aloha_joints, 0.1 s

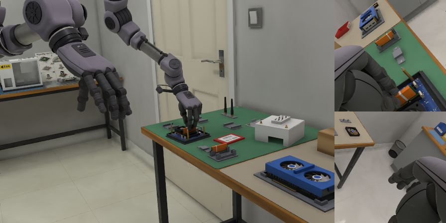R joints -14 8 119 5 -68 4, 401 -300 303, 0 0 -100, 100 0 0, 96, tips 15 -12 123, 26 105 124, 5 106 125, -16 106 122, -40 102 103. L joints -25 20 79 70 -26 -68, 236 343 51, 5 -4 -100, -90 42 -7, 0, tips 16 -40 124, 21 -54 126, 5 -54 125, -12 -43 55, -28 -40 51. Torso joints 763. Base. Camera 893 -809 475, -53 81 -26, 84 53 -7
[-0.432, 0.345, 1.379, 1.225, -0.461, -1.182, 0.00, 0.016, -0.040, 0.124, 0.021, -0.054, 0.126, 0.005, -0.054, 0.125, -0.012, -0.043, 0.055, -0.028, -0.040, 0.051, -0.247, 0.135, 2.078, 0.093, -1.182, 0.070, 1.00, 0.015, -0.012, 0.123, 0.026, 0.105, 0.124, 0.005, 0.106, 0.125, -0.016, 0.106, 0.122, -0.040, 0.102, 0.103, 0.763, 0.000, 0.000, 0.000]

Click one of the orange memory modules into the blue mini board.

[-0.414, 0.339, 1.328, 1.270, -0.458, -1.244, 0.00, 0.021, -0.075, 0.104, 0.019, -0.031, 0.115, 0.005, -0.035, 0.114, -0.012, -0.044, 0.055, -0.027, -0.040, 0.051, -0.249, 0.138, 2.082, 0.094, -1.185, 0.072, 1.00, 0.015, -0.012, 0.123, 0.026, 0.105, 0.124, 0.005, 0.106, 0.125, -0.016, 0.106, 0.122, -0.040, 0.102, 0.103, 0.763, 0.000, 0.000, 0.000]
